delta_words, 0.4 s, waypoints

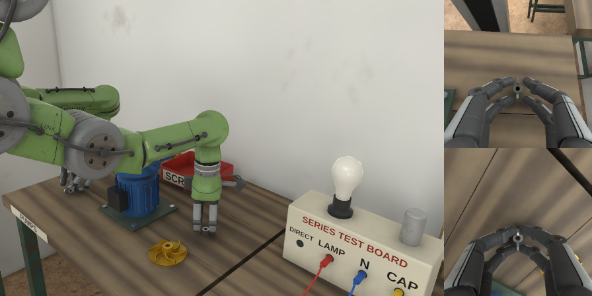R -18 557 820, 0 100 0, -4 0 -100, 3, tips 19 -9 144, 18 10 144, -18 9 144, -18 -10 145. L -401 547 992, -33 86 -40, -77 1 64, 13, tips 19 15 147, 18 -14 147, -18 -15 147, -18 16 147. Base. Camera 576, 1 39 92, 100 -4 0

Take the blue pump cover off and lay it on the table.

R open 7t500496502i500504502m500505502r500496501 L right 0 open 2t500501500i500499500m500500500r500501500 B500500500
